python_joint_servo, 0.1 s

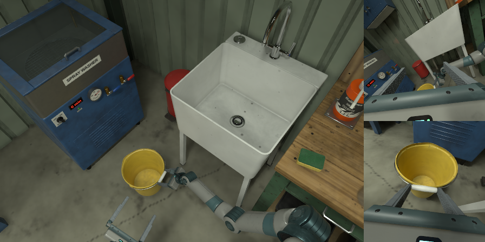R joints 26 -6 13 59 12 -41 148, 798 -197 263, 70 16 -69, 23 -97 0, 90. L joints 35 36 -23 110 100 -57 119, 618 87 733, 26 -95 -18, -91 -18 -38, 128. Torso joints 369. Camera 239 205 1891, 38 -41 -83, -76 -65 -3
right.servo_j([0.457, -0.105, 0.221, 1.021, 0.208, -0.718, 2.578])
right.gripper.move(0.090)
left.servo_j([0.611, 0.634, -0.393, 1.923, 1.745, -0.994, 2.073])
left.gripper.move(0.128)
torso.move(0.369)

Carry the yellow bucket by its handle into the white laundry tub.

right.servo_j([0.490, -0.129, 0.230, 1.122, 0.127, -0.864, 2.635])
right.gripper.move(0.085)
